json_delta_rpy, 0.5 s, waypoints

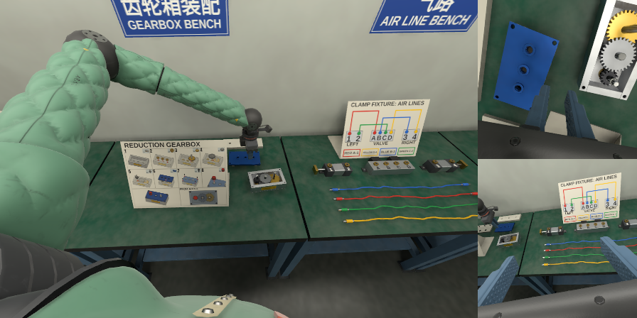R 421 -583 1372, 77 40 -50, 46 -89 1, 110. L 752 144 943, 7 0 -100, -91 -40 -6, 22. Base. Head 16 47. Camera 137 18 1590, 65 19 -74, 28 -96 0

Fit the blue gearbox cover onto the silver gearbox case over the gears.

{"right": {"position": {"x": -0.4, "y": 0.2, "z": -0.2}, "rotation": {"roll": -0.1, "pitch": -0.1, "yaw": 0.0}}, "left": {"position": {"x": 59.3, "y": 41.7, "z": -18.9}, "rotation": {"roll": 0.3, "pitch": 3.9, "yaw": -7.5}}, "head": {"pan": -0.1, "tilt": 0.0}}
